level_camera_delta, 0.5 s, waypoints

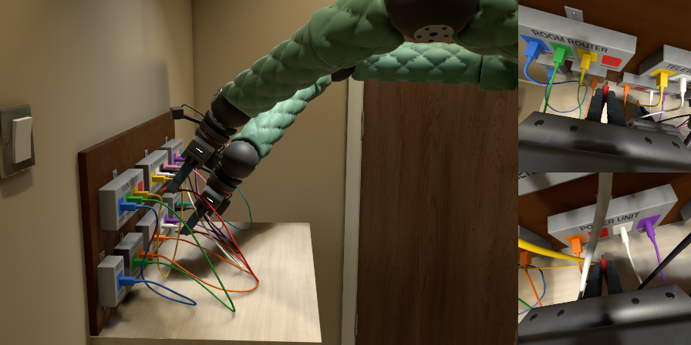R -171 400 1294, -60 80 4, 6 0 100, 10. L -178 266 1160, -60 80 3, 6 0 100, 10. Base. Camera 1300, 0 20 98, 100 0 0

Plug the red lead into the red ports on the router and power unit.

R483500500500500500490 L484499500500500500490 B500500500
